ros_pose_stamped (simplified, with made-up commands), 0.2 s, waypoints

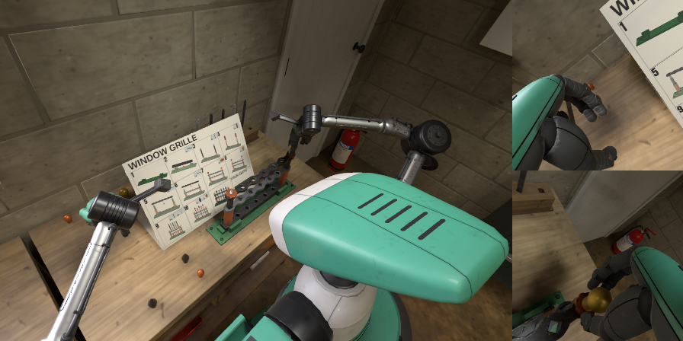R 436 -335 215, -1 2 -100, 54 -84 -2, 27, tips 15 26 125, 24 68 125, 6 67 125, -9 40 59, -21 36 59. L 523 235 213, 1 -2 -100, -100 1 -1, 39, tips 15 -20 124, 24 -74 126, 7 -74 125, -10 -40 66, -21 -39 59. Base. Camera 98 322 815, 41 -57 -71, -71 -69 15
right_pose: {position: {x: 0.4364, y: -0.3355, z: 0.2153}, orientation: {x: -0.959, y: -0.282, z: 0.002, w: 0.011}}
right_gripper: {position: 0.0267}
right_thumb: {thumb_x: 0.0150, thumb_y: 0.0257, thumb_z: 0.1246}
right_index: {index_x: 0.0237, index_y: 0.0677, index_z: 0.1254}
right_middle: {middle_x: 0.0057, middle_y: 0.0671, middle_z: 0.1250}
right_ring: {ring_x: -0.0094, ring_y: 0.0404, ring_z: 0.0595}
right_little: {little_x: -0.0207, little_y: 0.0356, little_z: 0.0588}
left_pose: {position: {x: 0.5226, y: 0.2355, z: 0.2131}, orientation: {x: 0.703, y: -0.711, z: 0.010, w: 0.003}}
left_gripper: {position: 0.0391}
left_thumb: {thumb_x: 0.0154, thumb_y: -0.0199, thumb_z: 0.1243}
left_index: {index_x: 0.0240, index_y: -0.0737, index_z: 0.1256}
left_middle: {middle_x: 0.0067, middle_y: -0.0742, middle_z: 0.1255}
left_ring: {ring_x: -0.0100, ring_y: -0.0402, ring_z: 0.0658}
left_little: {little_x: -0.0213, little_y: -0.0388, little_z: 0.0594}
base: {forward: 0.0000, left: 0.0000, turn_left: 0.000}

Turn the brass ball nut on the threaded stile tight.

right_pose: {position: {x: 0.4354, y: -0.3362, z: 0.2170}, orientation: {x: -0.867, y: -0.499, z: -0.001, w: 0.012}}
right_gripper: {position: 0.0302}
right_thumb: {thumb_x: 0.0152, thumb_y: 0.0236, thumb_z: 0.1245}
right_index: {index_x: 0.0237, index_y: 0.0695, index_z: 0.1254}
right_middle: {middle_x: 0.0057, middle_y: 0.0689, middle_z: 0.1250}
right_ring: {ring_x: -0.0094, ring_y: 0.0399, ring_z: 0.0642}
right_little: {little_x: -0.0205, little_y: 0.0378, little_z: 0.0578}
left_pose: {position: {x: 0.5227, y: 0.2351, z: 0.2132}, orientation: {x: 0.703, y: -0.711, z: 0.010, w: 0.002}}
left_gripper: {position: 0.0395}
left_thumb: {thumb_x: 0.0154, thumb_y: -0.0200, thumb_z: 0.1243}
left_index: {index_x: 0.0242, index_y: -0.0742, index_z: 0.1256}
left_ring: {ring_x: -0.0104, ring_y: -0.0406, ring_z: 0.0651}
left_little: {little_x: -0.0208, little_y: -0.0385, little_z: 0.0586}
base: {forward: 0.0000, left: 0.0001, turn_left: 0.000}
